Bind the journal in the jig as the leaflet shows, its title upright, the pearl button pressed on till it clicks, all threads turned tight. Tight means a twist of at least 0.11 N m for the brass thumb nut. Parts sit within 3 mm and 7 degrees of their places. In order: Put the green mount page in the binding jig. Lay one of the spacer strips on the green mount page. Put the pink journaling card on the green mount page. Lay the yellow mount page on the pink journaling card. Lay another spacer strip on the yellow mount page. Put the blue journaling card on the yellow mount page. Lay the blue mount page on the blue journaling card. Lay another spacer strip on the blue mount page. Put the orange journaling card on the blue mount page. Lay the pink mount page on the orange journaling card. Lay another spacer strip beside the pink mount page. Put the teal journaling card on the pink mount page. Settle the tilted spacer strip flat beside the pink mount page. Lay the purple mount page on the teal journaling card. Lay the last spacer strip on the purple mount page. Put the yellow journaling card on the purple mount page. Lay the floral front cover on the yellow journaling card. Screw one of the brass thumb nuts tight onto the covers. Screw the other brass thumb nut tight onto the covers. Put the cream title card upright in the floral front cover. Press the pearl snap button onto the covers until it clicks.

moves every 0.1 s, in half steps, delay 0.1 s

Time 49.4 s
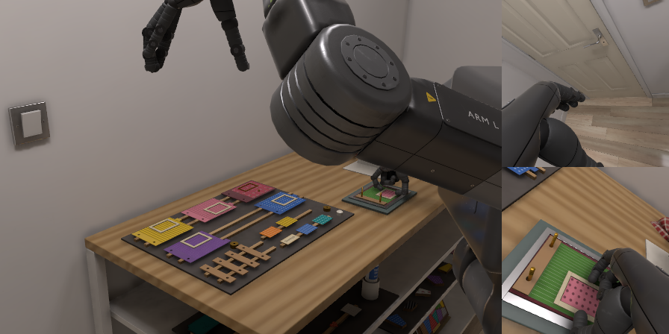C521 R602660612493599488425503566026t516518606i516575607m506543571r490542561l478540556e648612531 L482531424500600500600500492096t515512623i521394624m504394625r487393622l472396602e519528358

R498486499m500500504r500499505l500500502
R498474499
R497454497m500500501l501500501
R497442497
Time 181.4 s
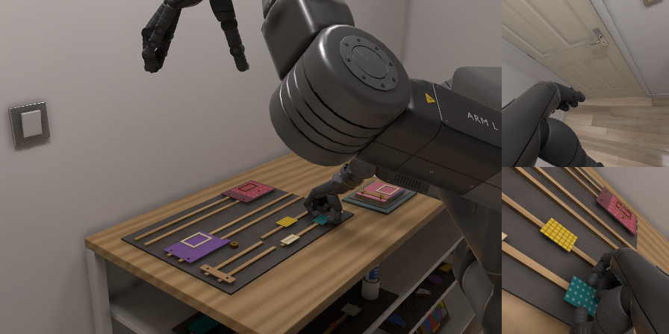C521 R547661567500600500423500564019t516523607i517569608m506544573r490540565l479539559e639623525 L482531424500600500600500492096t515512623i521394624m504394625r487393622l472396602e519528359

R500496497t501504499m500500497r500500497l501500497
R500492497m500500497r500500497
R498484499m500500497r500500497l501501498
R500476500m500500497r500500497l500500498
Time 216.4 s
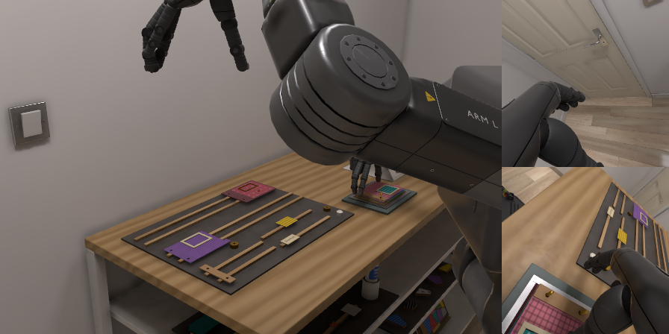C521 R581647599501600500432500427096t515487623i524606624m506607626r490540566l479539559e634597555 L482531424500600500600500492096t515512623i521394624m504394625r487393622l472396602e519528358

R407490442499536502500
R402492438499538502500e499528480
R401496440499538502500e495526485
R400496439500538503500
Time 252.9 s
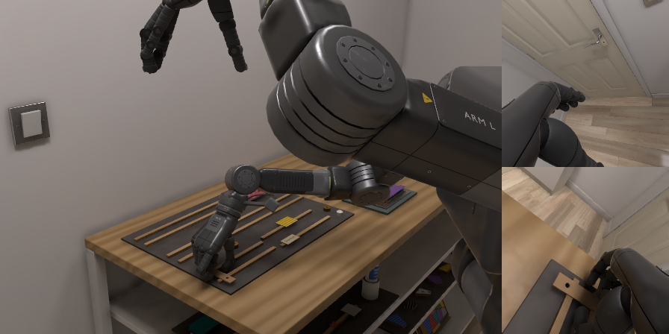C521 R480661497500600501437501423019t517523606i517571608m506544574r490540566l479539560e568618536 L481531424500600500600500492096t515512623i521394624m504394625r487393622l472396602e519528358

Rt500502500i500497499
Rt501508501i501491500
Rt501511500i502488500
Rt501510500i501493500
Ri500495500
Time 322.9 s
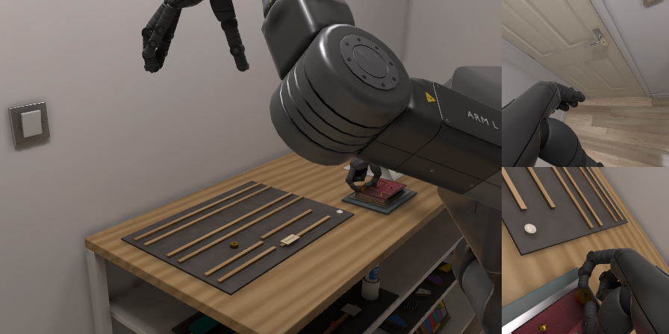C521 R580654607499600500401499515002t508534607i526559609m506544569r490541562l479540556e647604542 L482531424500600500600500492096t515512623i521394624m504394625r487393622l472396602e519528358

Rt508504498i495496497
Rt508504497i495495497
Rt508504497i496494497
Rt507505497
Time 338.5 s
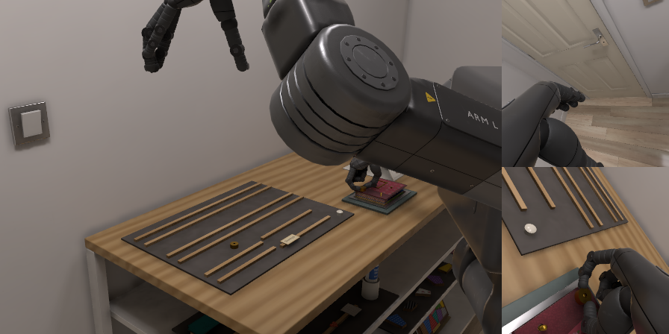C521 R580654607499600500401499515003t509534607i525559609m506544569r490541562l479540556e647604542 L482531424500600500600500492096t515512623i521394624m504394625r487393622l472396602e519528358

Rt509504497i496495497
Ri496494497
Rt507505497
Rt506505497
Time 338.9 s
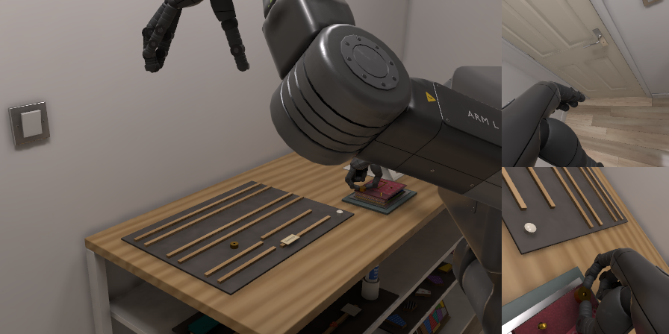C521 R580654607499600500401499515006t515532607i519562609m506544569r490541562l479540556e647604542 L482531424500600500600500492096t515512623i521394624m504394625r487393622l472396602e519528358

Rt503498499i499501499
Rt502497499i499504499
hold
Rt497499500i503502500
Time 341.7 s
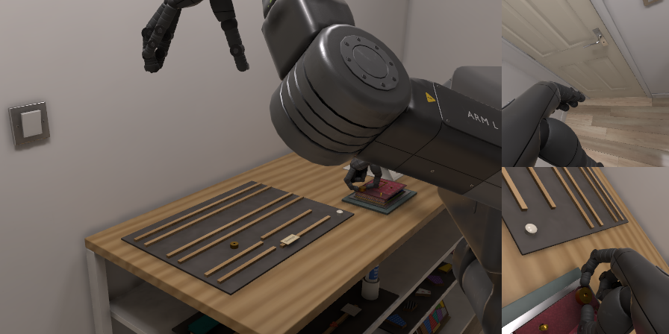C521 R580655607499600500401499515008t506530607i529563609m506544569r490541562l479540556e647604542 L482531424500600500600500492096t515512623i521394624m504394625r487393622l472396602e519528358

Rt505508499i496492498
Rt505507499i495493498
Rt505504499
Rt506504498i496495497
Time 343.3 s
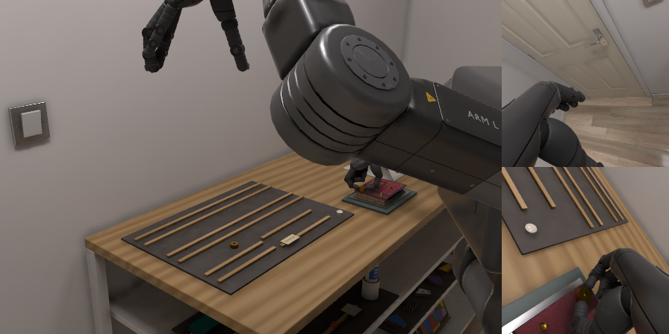C521 R580655606499600500401499515011t518529606i519565608m506544569r490541562l479540556e647604542 L482531424500600500600500492096t515512623i521394624m504394625r487393622l472396602e519528358

Rt487502501i511496500
Rt491503500i508495500
Rt497505499i502494499
Rt503507499i497493498
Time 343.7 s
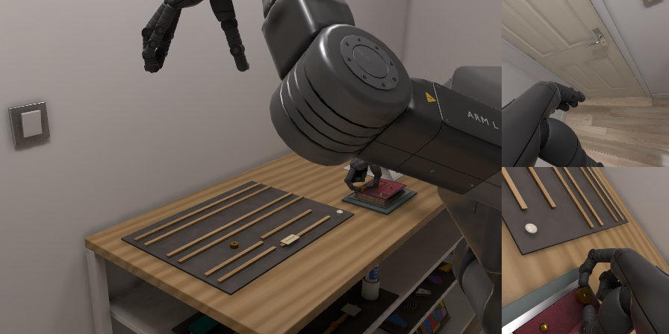C521 R580655607499600500401499515006t506531607i530561608m506544569r490541562l479540556e647604542 L482531424500600500600500492096t515512623i521394624m504394625r487393622l472396602e519528358

Rt505508498i495493497
Rt505505499i496495498
Rt505504499
Rt506504498i496495497
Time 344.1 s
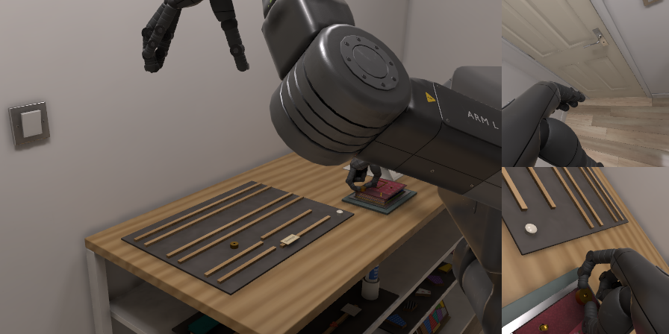C521 R580654607499600500401499515002t508535607i527558608m506544569r490541562l479540556e647604542 L482531424500600500600500492096t515512623i521394624m504394625r487393622l472396602e519528358

Rt507503498i495496497
Rt508504498i495496497
Rt508504497i495495497
Rt507504497i496494497
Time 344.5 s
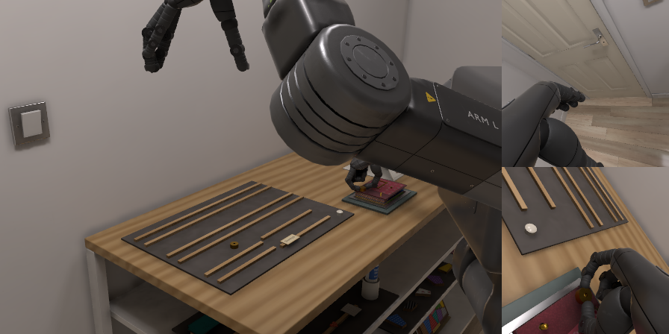C521 R580654607499600500401499515005t513533607i523561609m506544569r490541562l479540556e647604542 L482531424500600500600500492096t515512623i521394624m504394625r487393622l472396602e519528358

Rt506505497i497493497
Rt505505497
Rt503499499i499500499
Rt502497499i499503499
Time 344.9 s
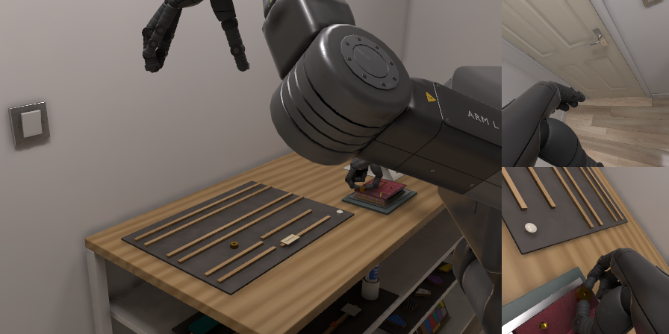C521 R580655607499600500401499515006t518532607i518561609m506544569r490541562l479540556e647604542 L482531424500600500600500492096t515512623i521394624m504394625r487393622l472396602e519528358

Ri499504499
Rt497498500i502503500
R498498499t492500500i507500500
Rt488502500i511497500
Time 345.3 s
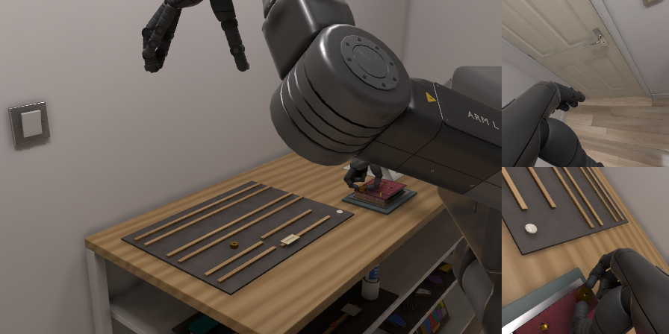C521 R580655606499600500401499515011t517528606i519565608m506544569r490541562l479540556e647604541 L482531424500600500600500492096t515512623i521394624m504394625r487393622l472396602e519528358

Rt489503500i510496500
Rt494504500i504495500
Rt501506500i499493499
Rt505508499i495492498
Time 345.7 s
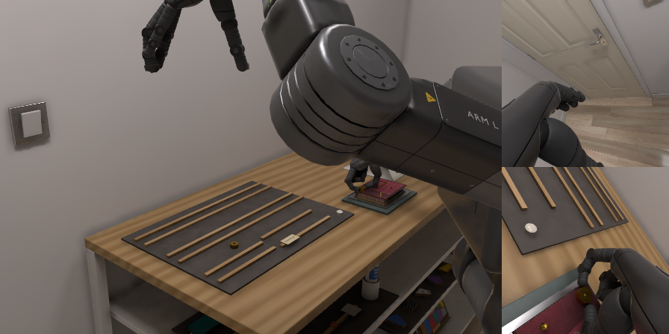C521 R580655607499600500401499515005t505532606i529560608m506544569r490541562l479540556e647604542 L482531424500600500600500492096t515512623i521394624m504394625r487393622l472396602e519528358

Rt506506499
hold
Rt505504498i496495497
Rt506503498
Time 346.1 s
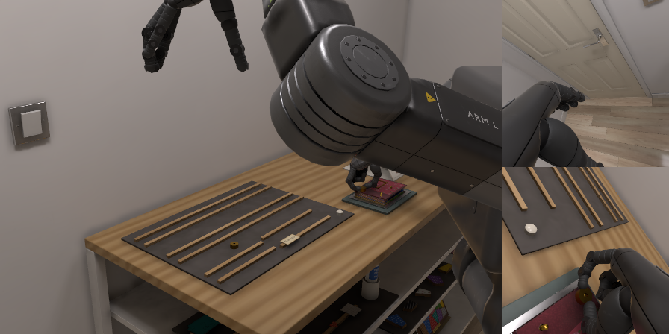C521 R580654607499600500401499515002t508535607i527558609m506544569r490541562l479540556e647604542 L482531424500600500600500492096t515512623i521394624m504394625r487393622l472396602e519528358

Rt507503498i495496497
Rt508504497i495496497
Rt508504497i495495497
Rt507505497i496494497
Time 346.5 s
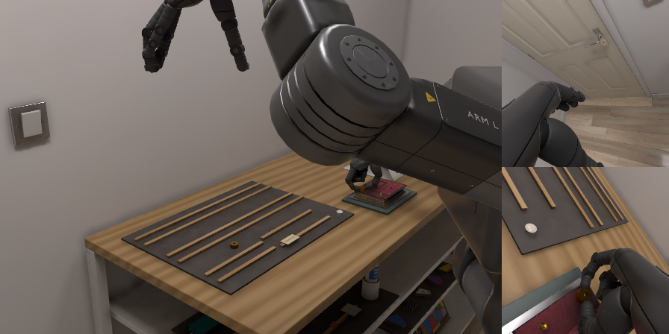C521 R580655607499600500401499515005t514533607i522561609m506544569r490541562l479540556e647604542 L482531424500600500600500492096t515512623i521394624m504394625r487393622l472396602e519528358

hold
Rt503499499i499499499
Rt502498499i499502499
Rt502497499i499504499
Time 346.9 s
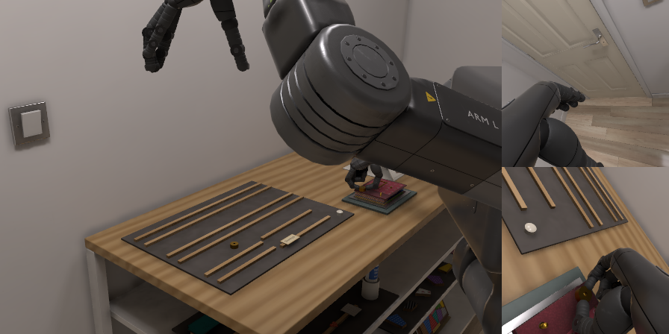C521 R580655607499600500401499515007t518531607i518562609m506544569r490541562l479540556e647604542 L482531424500600500600500492096t515512623i521394624m504394625r487393622l472396602e519528358

Rt500498499i501503499
Rt494499500i505501500
Rt489501500i510498500
Rt488503500i511496500
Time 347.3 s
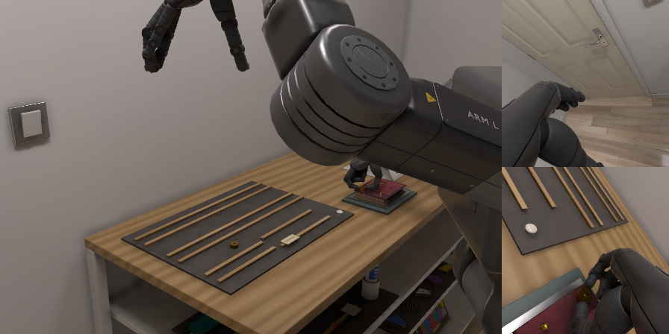C521 R580655606499600500401499515011t513529607i523565608m506544569r490541562l479540556e647604542 L482531424500600500600500492096t515512623i521394624m504394625r487393622l472396602e519528358

Rt492504500i506495500
Rt499505499i501494499
Rt504507499i497493498
Rt505508499i495493498
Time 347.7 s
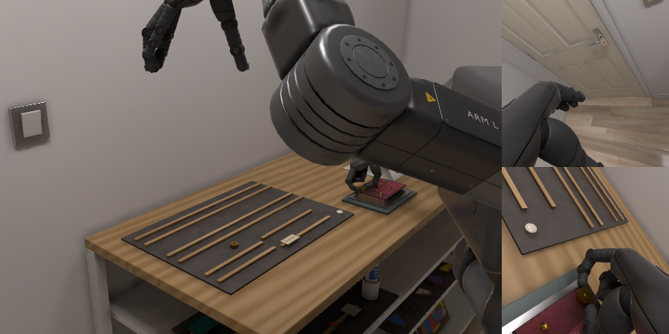C521 R580655607499600500401499515003t507533606i529559608m506544569r490541562l479540556e647604542 L482531424500600500600500492096t515512623i521394624m504394625r487393622l472396602e519528358

Rt505505499
Rt505504499i496495498
Rt506503498i496495497
Rt507503498i496495497
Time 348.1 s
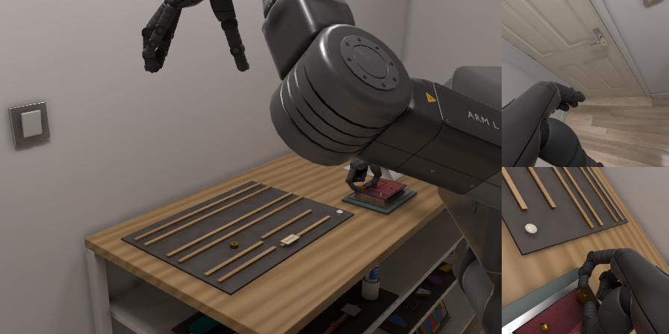C521 R580654607499600500401499515002t509534607i527559609m506544569r490541562l479540556e647604542 L482531424500600500600500492096t515512623i521394624m504394625r487393622l472396602e519528358

Rt507504498i495495497
Rt508504497i495495496
Rt507504497i495494497
Rt507505497
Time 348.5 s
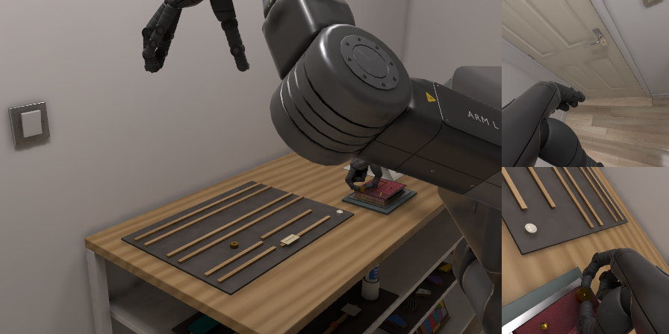C521 R580654607499600500401499515005t514533607i521562609m506544569r490541562l479540556e647604542 L482531424500600500600500492096t515512623i521394624m504394625r487393622l472396602e519528358

Ri499493497
Rt502499499i499500499
Rt502497499i499504499
Rt501497499
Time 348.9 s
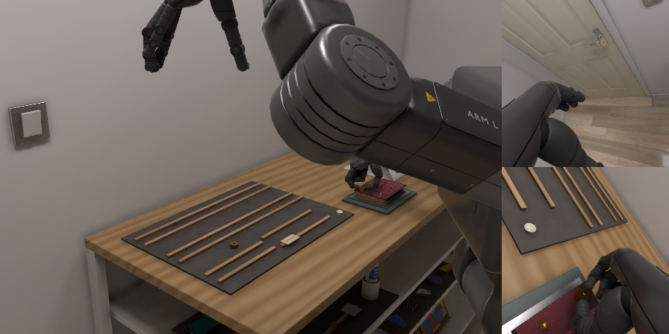C521 R580655607499600500401499515008t518531607i518562609m506544569r490541562l479540556e647604542 L482531424500600500600500492096t515512623i521394624m504394625r487393622l472396602e519528358

Rt497498500i503502500
Rt491500500i508499500
Rt487502500i511496500
Rt490504500i509495500
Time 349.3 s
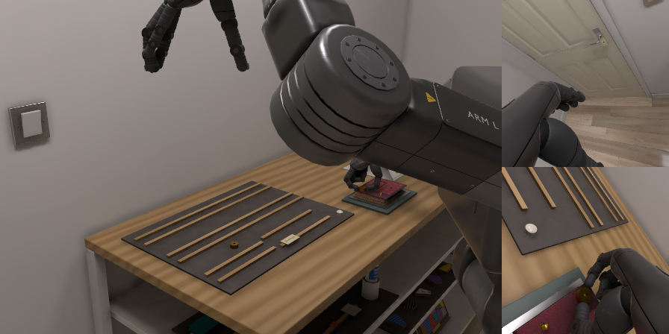C521 R580655606499600500401499515011t513529606i523565608m506544569r490541562l479540556e647604542 L482531424500600500600500492096t515512623i521394624m504394625r487393622l472396602e519528358

Rt496505500i503495499
Rt502507499i498494498
Rt505508499i495492498
Rt506505499
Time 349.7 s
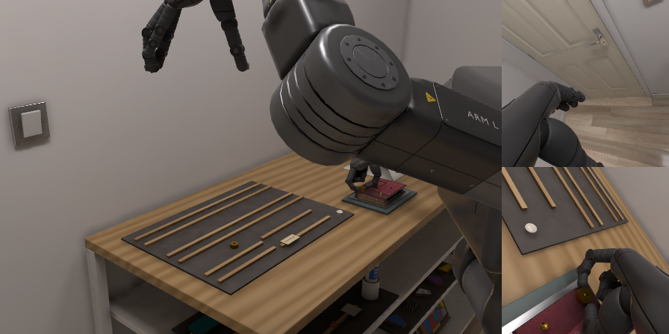C521 R580655607500600500401500515002t507535606i528559608m506544569r490541562l479540556e647604542 L482531424500600500600500492096t515512623i521394624m504394625r487393622l472396602e519528358

Ri496495498
Rt506504498
Rt506504498i495496497
Rt507504498
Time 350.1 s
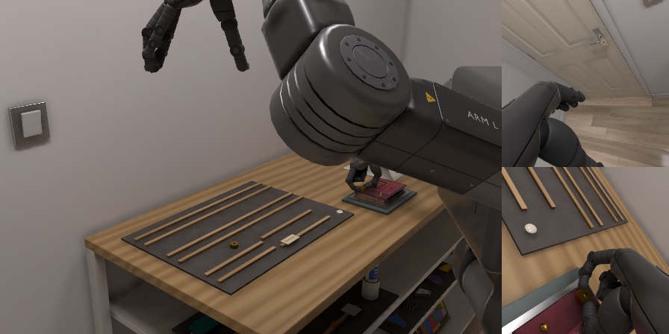C521 R580654607499600500401499515003t509534607i526559609m506544569r490541562l479540556e647604542 L482531424500600500600500492096t515512623i521394624m504394625r487393622l472396602e519528358

Rt508504497i495495497
Rt508504497i496494497
Rt507505497i496494497
Rt506505497
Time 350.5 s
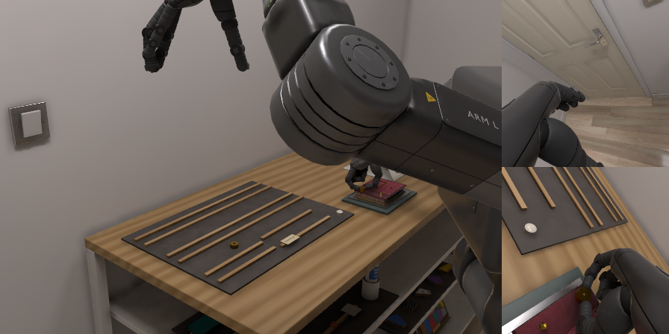C521 R580655607499600500401499515006t515532608i520562609m506544569r490541562l479540556e647604542 L482531424500600500600500492096t515512623i521394624m504394625r487393622l472396602e519528358

Rt503499499i499500499
Rt502498499i500503499
Rt502497499i500504499
Rt499498500i502503500
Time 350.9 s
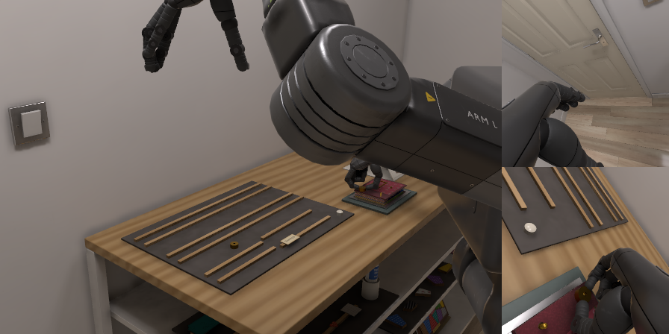C521 R580655607499600500401499515009t518530607i518564608m506544569r490541562l479540556e647604542 L482531424500600500600500492096t515512623i521394624m504394625r487393622l472396602e519528358

Rt493500500i506501500
R498498499t488502500i510498500
Rt488503500i510496500
Rt493503500i505495500
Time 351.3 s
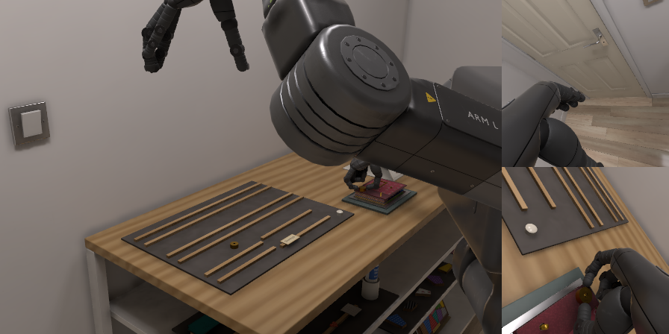C521 R580655606500600500401500515009t508530607i528563608m506544569r490541562l479540556e647604542 L482531424500600500600500492096t515512623i521394624m504394625r487393622l472396602e519528358

Rt500505499i500493499
Rt505508498i496492498
Rt505508499i495492498
Rt505505499i496495498
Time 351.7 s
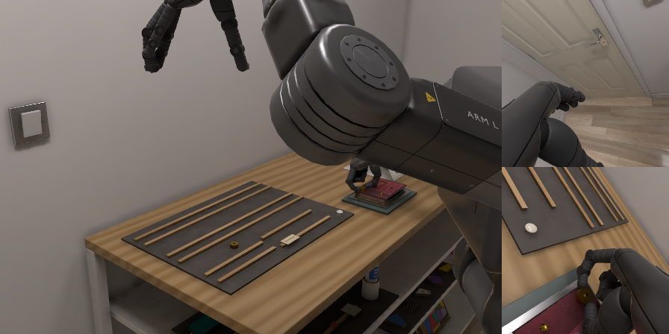C521 R580655607500600500401500515002t507535606i528558608m506544569r490541562l479540556e647604542 L482531424500600500600500492096t515512623i521394624m504394625r487393622l472396602e519528358

Rt506504498
Rt507503498i496496497
Rt508503498i495496497
Rt508504498i494496497
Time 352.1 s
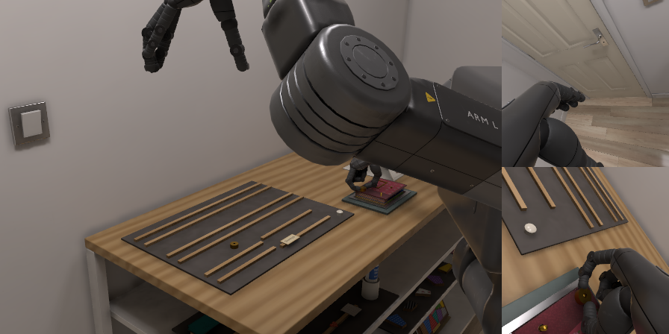C521 R580655607499600500401499515003t509534607i526559609m506544569r490541562l479540556e647604542 L482531424500600500600500492096t515512623i521394624m504394625r487393622l472396602e519528358

Rt508504497i495495497
Rt508504497i496494497
Rt507505497
hold
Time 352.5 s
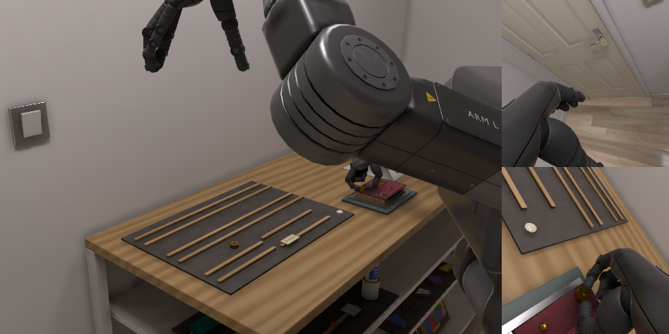C521 R580655607499600500401499515006t516532607i518561609m506544569r490541562l479540556e647604542 L482531424500600500600500492096t515512623i521394624m504394625r487393622l472396602e519528358

Rt503498499i500502499
Rt502497499i499504499
Rt501497499i500504499
Rt495499500i504502500
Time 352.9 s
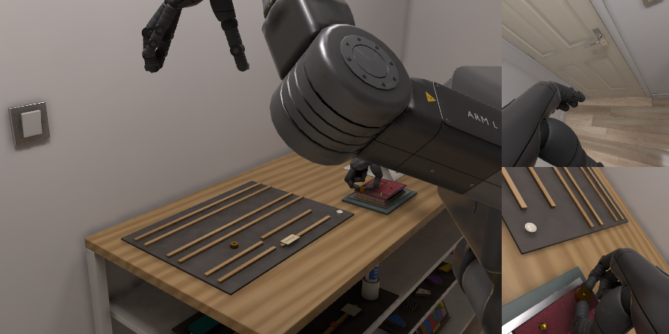C521 R580655607499600500401500515010t519529607i518564608m506544569r490541562l479540556e647604541 L482531424500600500600500492096t515512623i521394624m504394625r487393622l472396602e519528358

Rt490501500i509499500
Rt488503500i511496500
Ri508495500
Rt497505500i502494500
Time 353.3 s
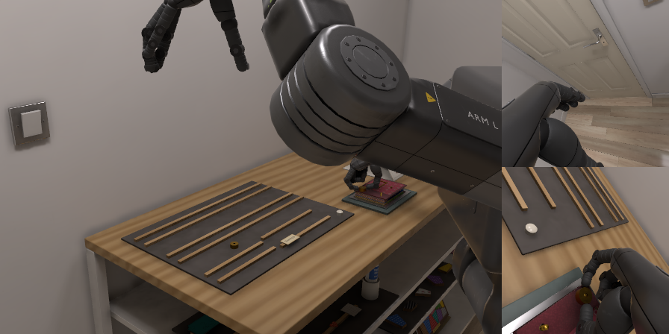C521 R580655606500600500401500515008t508530606i528563608m506544569r490541562l479540556e647604542 L482531424500600500600500492096t515512623i521394624m504394625r487393622l472396602e519528358

Rt503507499i497493499
Rt505508499i495492498
Rt506505499i496494498
Ri496495497
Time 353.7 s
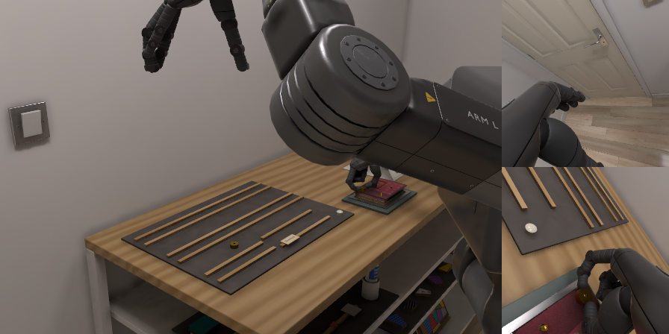C521 R580655607499600500401499515001t507535607i528558609m506544569r490541562l479540556e647604542 L482531424500600500600500492096t515512623i521394624m504394625r487393622l472396602e519528358

Rt506504498
Rt507504498i495496497
Rt508504498i495496497
Rt509504497i495495496
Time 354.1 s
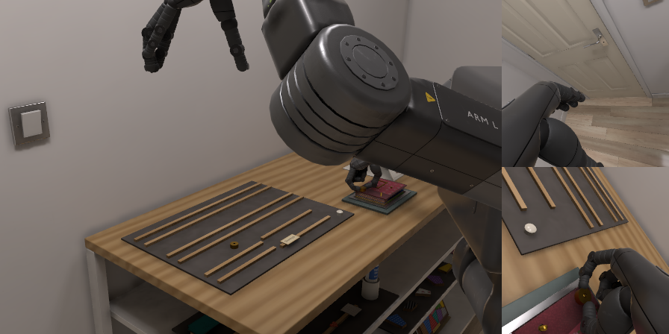C521 R580655607500600500401500515004t511533607i524561609m506544569r490541562l479540556e647604542 L482531424500600500600500492096t515512623i521394624m504394625r487393622l472396602e519528358

Rt508504497i495494497
Rt507505497
Rt505505497
Rt502499499i499500499
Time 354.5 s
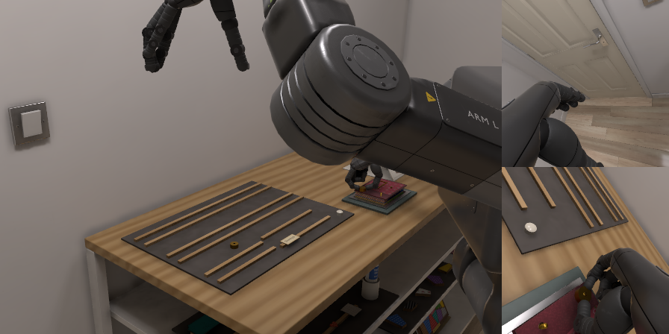C521 R580655607499600500401499515006t517532607i518561609m506544569r490541562l479540556e647604542 L482531424500600500600500492096t515512623i521394624m504394625r487393622l472396602e519528358

Rt502497499i500503499
Ri499504499
Rt498498500i503503500
Rt492500500i507500500
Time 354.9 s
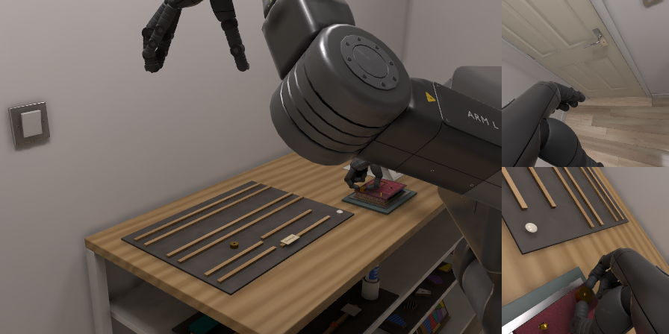C521 R580655606499600500401499515011t519529606i518565608m506544569r490541562l479540556e647604541 L482531424500600500600500492096t515512623i521394624m504394625r487393622l472396602e519528358

Rt488502500i511497500
Rt488503500i509496500
Rt494504500i504495500
Rt501506500i499493499
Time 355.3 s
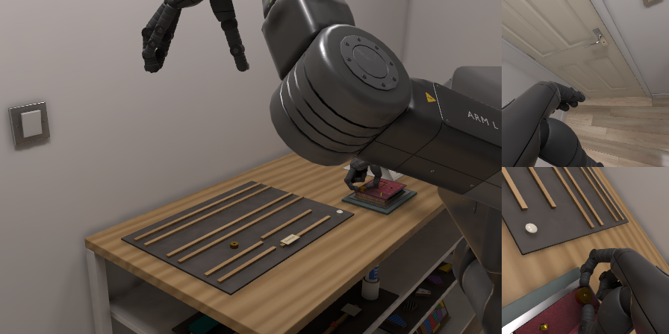C521 R580655607499600500401499515006t505531607i529561608m506544569r490541562l479540556e647604542 L482531424500600500600500492096t515512623i521394624m504394625r487393622l472396602e519528358

Rt505508499i495492498
Rt506506499
hold
Rt506504498i497495497
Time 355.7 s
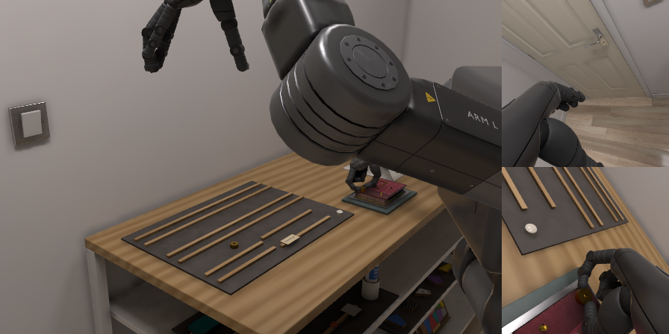C521 R580655607499600500401499515002t508535607i527559609m506544569r490541562l479540556e647604542 L482531424500600500600500492096t515512623i521394624m504394625r487393622l472396602e519528358

Rt506504498i496495497
Rt507503497i495495496
Rt508504497i495495496
Rt508504497i495495497
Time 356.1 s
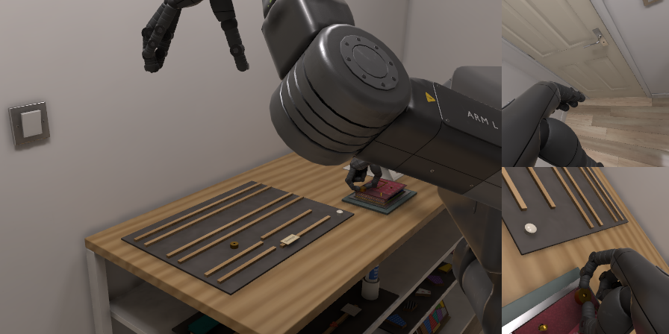C521 R580655607499600500401499515004t511533607i524560609m506544569r490541562l479540556e647604542 L482531424500600500600500492096t515512623i521394624m504394625r487393622l472396602e519528358

Rt507505497i496494497
Rt506505497
Rt503499499i499499499
Rt502498499i499502499
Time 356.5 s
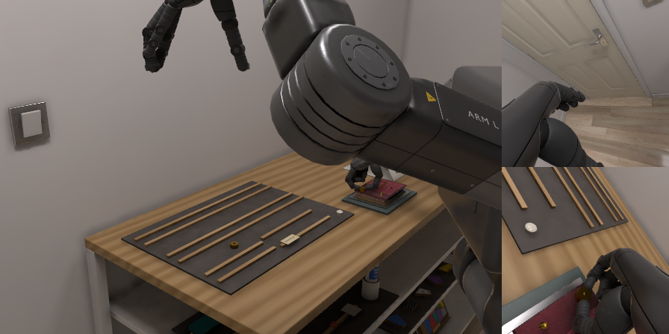C521 R580655607499600500401499515007t518531607i518561609m506544569r490541562l479540556e647604542 L482531424500600500600500492096t515512623i521394624m504394625r487393622l472396602e519528358

Rt501497499i499504499
Rt499498500i500503500
Rt494499500i505502500
Rt489501500i510498500
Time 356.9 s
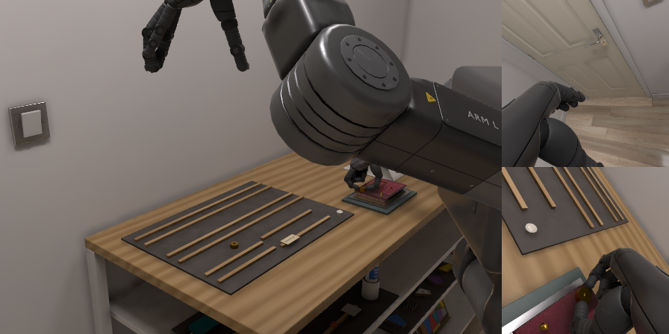C521 R580655606499600500401499515011t517528607i519565608m506544569r490541562l479540556e647604541 L482531424500600500600500492096t515512623i521394624m504394625r487393622l472396602e519528358

Rt488503500i511496500
Rt492504500i506495500
R498498499t499505499i501494499
Rt504507499i497493498
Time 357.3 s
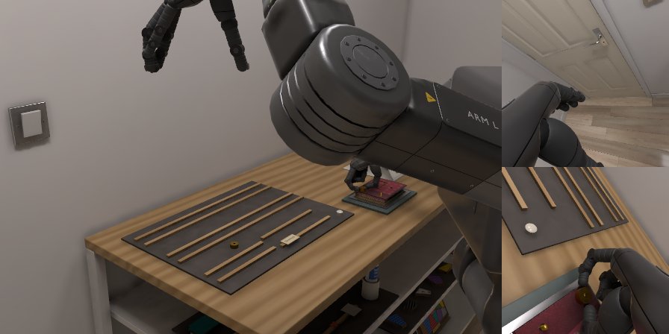C521 R580655607499600500401499515006t505532607i529561608m506544569r490541562l479540556e647604542 L482531424500600500600500492096t515512623i521394624m504394625r487393622l472396602e519528358

Rt505508499i495493498
Rt505505499
Rt505504499
Rt506503498i496495497
